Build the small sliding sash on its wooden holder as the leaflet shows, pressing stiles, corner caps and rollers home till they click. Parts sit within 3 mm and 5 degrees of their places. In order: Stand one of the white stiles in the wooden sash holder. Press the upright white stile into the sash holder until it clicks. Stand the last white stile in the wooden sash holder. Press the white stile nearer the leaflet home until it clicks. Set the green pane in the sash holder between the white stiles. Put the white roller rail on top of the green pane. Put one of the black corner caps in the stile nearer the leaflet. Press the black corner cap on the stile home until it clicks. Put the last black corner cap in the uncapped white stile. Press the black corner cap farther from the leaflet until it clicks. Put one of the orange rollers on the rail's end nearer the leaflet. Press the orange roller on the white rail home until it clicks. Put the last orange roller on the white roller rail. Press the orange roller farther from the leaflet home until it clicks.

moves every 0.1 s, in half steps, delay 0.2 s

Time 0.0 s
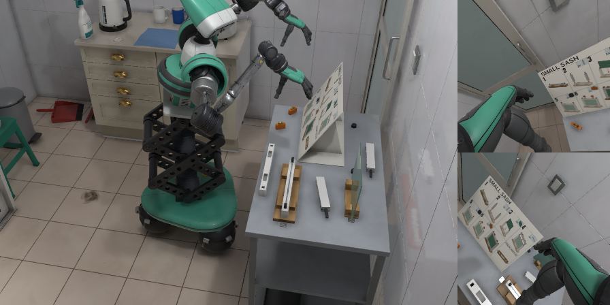C538 R555730637501600501599499512096t515488623i521606624m504606625r487607622l472604602e476741612 L570728740500600500401500489096t515512623i521394624m504394625r487393622l472396602e518704815

hold
B499498500
B498495499
B495489499
B492483498
R498500495 L498498495 B490477498
B488473497
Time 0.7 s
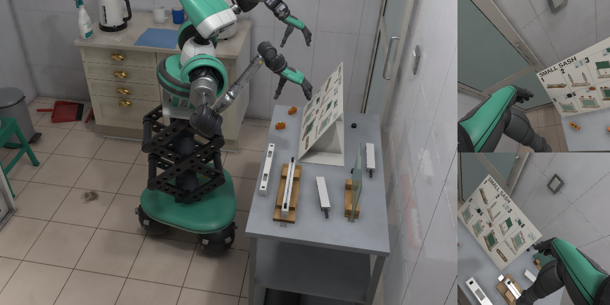C538 R554730633501600500599499511096t515488623i521606624m504606625r487607622l472604602e474741608 L569728736500600500401500489096t515512623i521394624m504394625r487393622l472396602e517704810

B486468497
B484464496
B483461496
B481458495
B480456495
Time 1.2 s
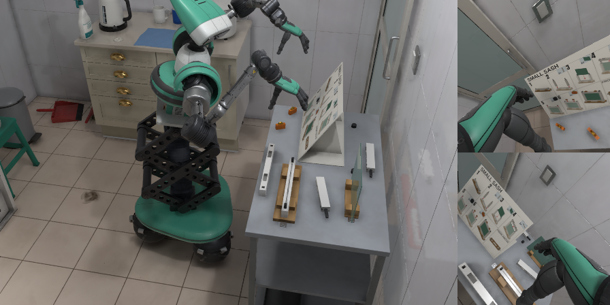C538 R548730615501600500599499510096t515488623i521606624m504606625r487607622l472604602e469741594 L564728718500600500400500490096t515512623i521394624m504394625r487393622l472396602e513704796

B479454495
B479454495
B479453495
B480454495
B480455496
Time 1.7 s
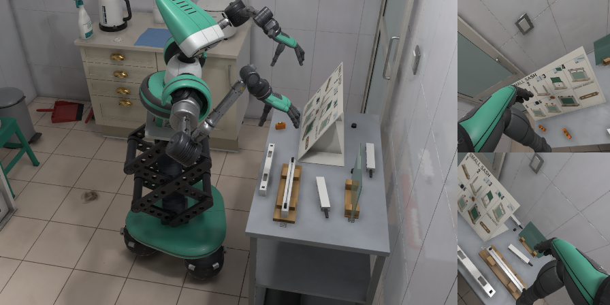C538 R537730588501600501600499508096t515488623i521606624m504606625r487607622l472604602e458741569 L555728691500600501400500492096t515512623i521394624m504394625r487393622l472396602e506704770

B481457496
B482460496
B483463496
B485467496
B487471497
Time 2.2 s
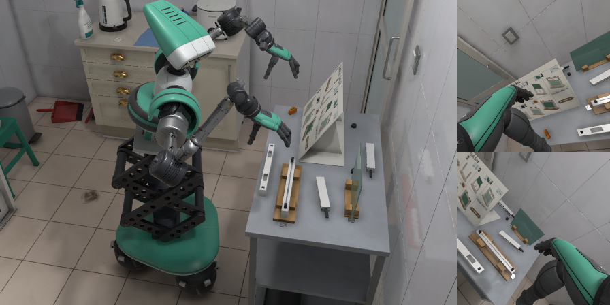C538 R526730560501600501600499507096t515488623i521606624m504606625r487607622l472604602e446741540 L546728663500600501400500494096t515512623i521394624m504394625r487393622l472396602e498704740

B490476497
B492481498
B494487498
B496493499
hold
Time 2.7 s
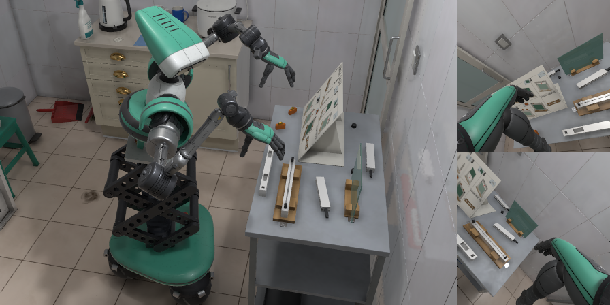C538 R521730548501600501600499506096t515488623i521606624m504606625r487607622l472604602e441741529 L541728650500600501400500495096t515512623i521394624m504394625r487393622l472396602e495704729

hold
hold
hold
hold
hold
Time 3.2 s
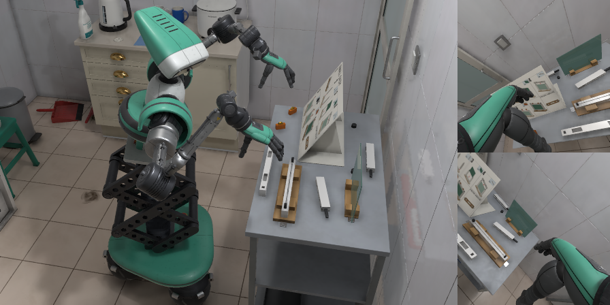C538 R520730547501600500600499505096t515488623i521606624m504606625r487607622l472604602e440741527 L541728649500600500400500495096t515512623i521394624m504394625r487393622l472396602e494704727

hold
hold
hold
R499500497
R500502491500502500500
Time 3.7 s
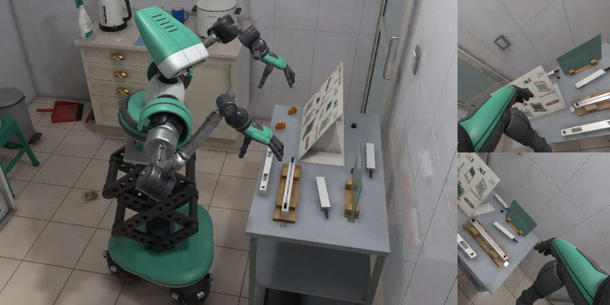C538 R520730547501600501600499505096t515488623i521606624m504606625r487607622l472604602e440741527 L541728649500600500400500495096t515512623i521394624m504394625r487393622l472396602e494704727

R500506485503506499500
R503510479503508499500
R502514472504510500500e494514499
R502520466504512500500e496520500 Le503504499
R504526462506514501500e494522504
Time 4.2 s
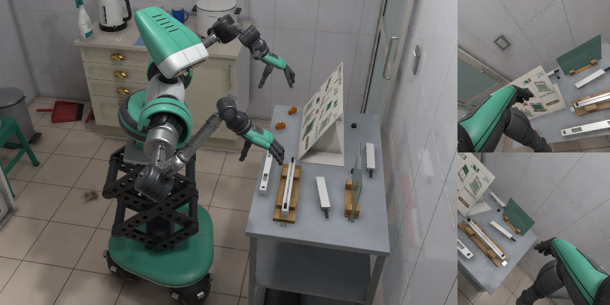C538 R521732542501600503600499500096t515488623i521606624m504606625r487607622l472604602e438743527 L541727649500600500400500495096t515512623i521394624m504394625r487393622l472396602e494704727

R506528459507516499500e492522503
R505538456508516501500e494530504
R507544455509516500500e494536504
R511550457509516500500e498540505
R514560460510516502500e504542506
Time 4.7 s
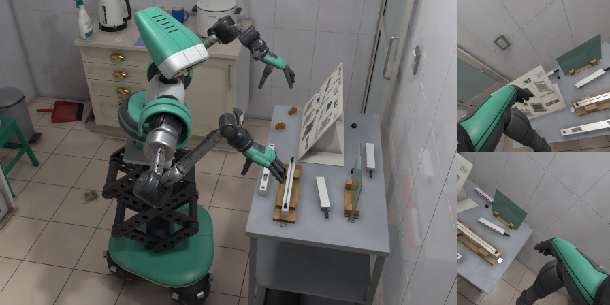C538 R522740533501600509599500488096t515488623i521606624m504606625r487607622l472604602e437748527 L541727649500600501400500495096t515512623i521394624m504394625r487393622l472396602e494705727

R519562467513514501500e507544508
R527570475513512501500e513550510
R535574485512510503500e523550513
R540576498512508503500e528550515
R548576511512504503500e536550518
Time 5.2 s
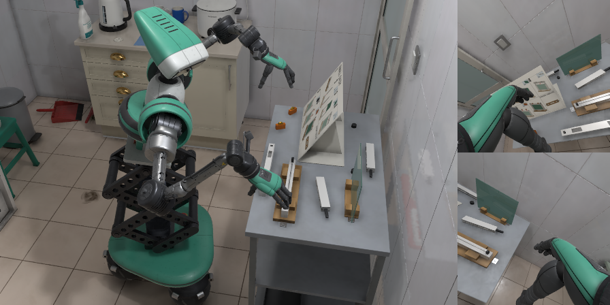C538 R529759524501598521597505474096t515488623i521606624m504606625r487607622l472604602e439762530 L541727649500600501400500495096t515512623i521394624m504394625r487393622l472396602e494704727

R557574526509500504500e544548520
R563570540507498503500e552542521
R571564552505494502500e555538525
R574552564502492501500e560532527
R576540574498490499500e564524529
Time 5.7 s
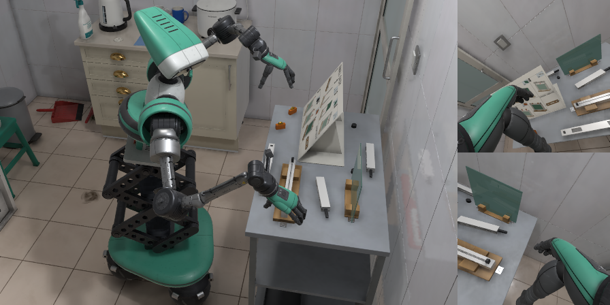C538 R545778533497596529596511476096t515488623i521606624m504606625r487607622l472604602e452774535 L541728649500600501400500495096t515512623i521394624m504394625r487393622l472396602e494704727

R576532580496488500500e566518530
R576520585494486499500e567510530
R572510588493486497500
R568500588489486495500
R561494584487486494500e558490528
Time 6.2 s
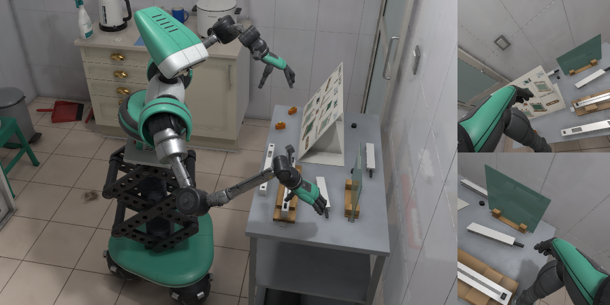C538 R565785554493597525599510487096t515488623i521606624m504606625r487607622l472604602e469777544 L541728649500600501400500495096t515512623i521394624m504394625r487393622l472396602e494705727

R553488581487486494500e552486526
R548484574485486493500e547482523
R542482567485488493500e543482522
R535480558485490493500e537482521
R528482550487492494500e529482518
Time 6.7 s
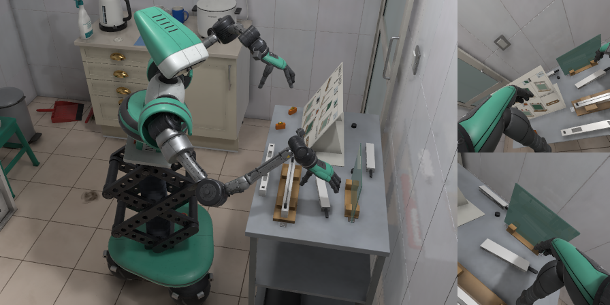C538 R579782574495599511600505498096t515488623i521606624m504606625r487607622l472604602e484773551 L541728649500600501400500495096t515512623i521394624m504394625r487393622l472396602e494705727

R523482541490494493500e524482515
R518486532492494494500e519488511
R513488524494496495500e514490508
R507492514495498498500
R502494505
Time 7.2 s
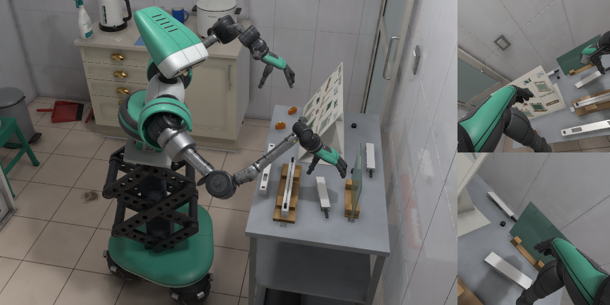C538 R585779584500600501600500504096t515488623i521606624m504606625r487607622l472604602e490769555 L541728649500600501400500495096t515512623i521394624m504394625r487393622l472396602e494705727

hold
hold
R500502500
R500518500t500506501i500494501m500494500r500494500l500496502
R500538500502498501500t500511501i500489501m500488500r500488500l500491504
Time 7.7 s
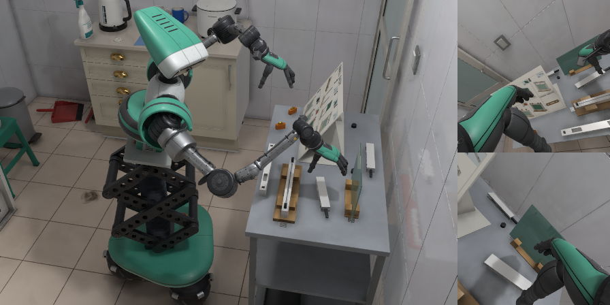C538 R585778585500600500600500504096t515488623i521606624m504606625r487607622l472604602e490769555 L541728649500600501400500495096t515512623i521394624m504394625r487393622l472396602e494704727

R498556499t500511501i500488501m500488500r500488500
R498564499t500512500i500488500m500488500r500488500l500496502
R500560500501500498500t500512500i500489500m500488500r500489500l501494503
R500546500t500513500i500495500m500497500r500495500l501493503
R498524499t500501500i500500499m500499500l500492502
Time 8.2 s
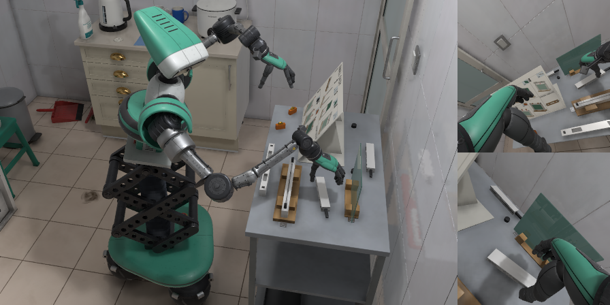C538 R585791585500600501600500505071t515503624i521589626m504590625r488590622l472596606e487773555 L541728649500600500400500495096t515512623i521394624m504394625r487393622l472396602e494704727

R497508501t500504500i500497500m500498500r500498500l500495501
R499500502t501521497i500487499m500492499
Rt499500500i500498500m500498500
Rt500493500i500503500m500500501
Rm500502501
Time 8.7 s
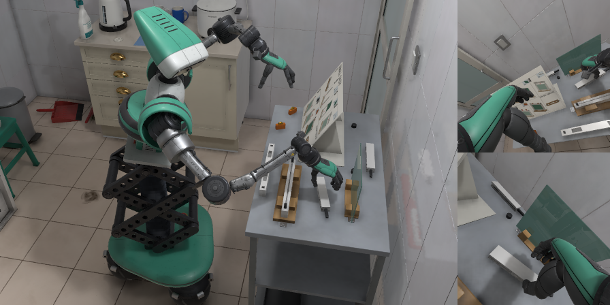C538 R585795585501600501600499505044t515522624i521578625m504582625r488585622l472587609e485775554 L541728649500600500400500495096t515512623i521394624m504394625r487393622l472396602e494704727

hold
R500504500t500505500i500495500m500495499r500496500l500496500
R502516501r500495500
R503532503i500495500m500495500r500495500l500496500
R503542503t500504500i500495500m500495500r500495500l500496500
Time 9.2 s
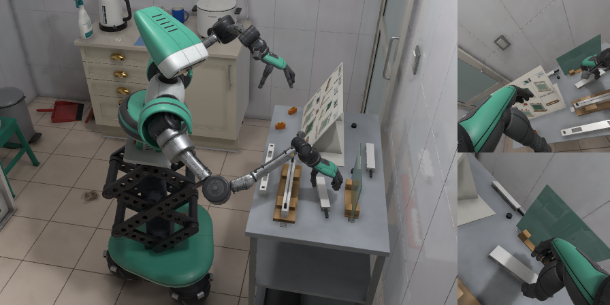C538 R585796585501600501600499505053t515513624i521581625m504581625r488582622l473584609e485775554 L541728649500600500400500495096t515512623i521394624m504394625r487393622l472396602e494704727

R501544503t500504500i500495500m500495500r500495500l500496500
R500540500i500495500m500495500r500495500l500496500
R500532500t500504500i500495500m500495500r500495500l500496500
R500520500t500504500i500495500m500495500r500495500l500496500
R499510502t500504500i500495500m500495500r500495500l500496500
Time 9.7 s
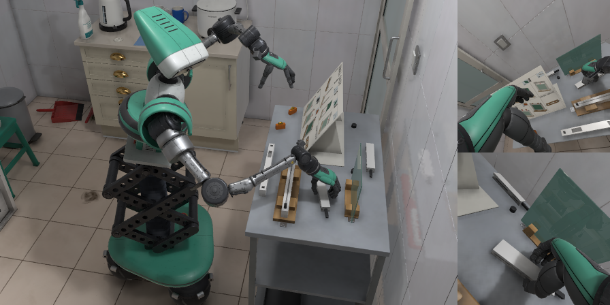C538 R586807586500600501600500505040t515519624i521573625m504573625r488574622l472578609e484779555 L541728649500600500400500495096t515512623i521394624m504394625r487393622l472396602e494704727

Rt500504500i500495500m500495500r500495500l500496500
Rt500504500i500495500m500495500r500495500l500495500
Rt500499500i500501500m500495500r500495500l500495500
Rt500501500i500499500m500499500r500494500l500495500
Rt500510498i500495499m500499499l500493500
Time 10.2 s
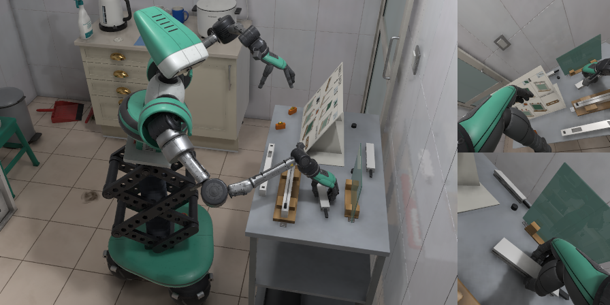C538 R586809586501600501600499505029t515522625i521567626m504566626r488566622l472570609e483780555 L541728649500600500400500495096t515512623i521394624m504394625r487393622l472396602e494704727

Rt501520495i500490497m500497498r500498499
Rt502527492i499487496m500495498r500496499
hold
Rt501524493i499487496m500494498r500496499
Ri500486496r501495498
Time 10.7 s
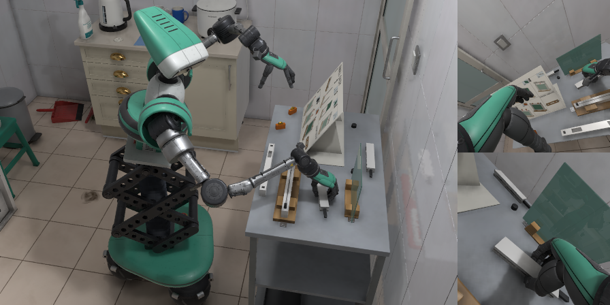C538 R586809586501600501600499505026t516525624i520566625m504565625r487563622l472563609e483780555 L541728649500600500400500495096t515512623i521394624m504394625r487393622l472396602e494704727

R500492500498498499500
R498472499495496498500
R491448500490494493500
R478428499479488484500
R467420496469482475500e471474456
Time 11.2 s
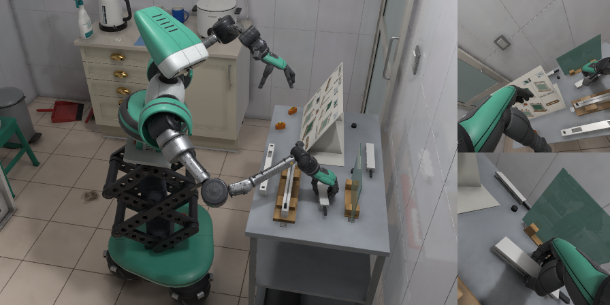C538 R585805586502600498600498507026t516525624i521566625m504565625r488563622l472563609e483779555 L541728649500600501400500495096t515512623i521394624m504394625r487393622l472396602e494704727

R459428494464482473500
R456442491460484471500
R455452488459486470500
R454458486459488470500
R455464484459488470500
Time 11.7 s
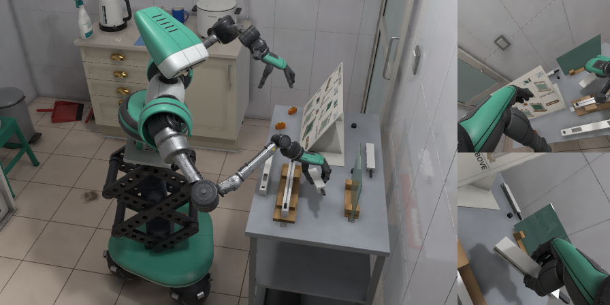C538 R576786582531589467594477526026t516525624i521566625m504565625r488563622l472563609e473772542 L541728649500600500400500495096t515512623i521394624m504394625r487393622l472396602e494705727

R455470482457486469500t499524492r500497499
R457474478459484470500
R456478476460482471500
R459480475461480474500
R461482476463476479500
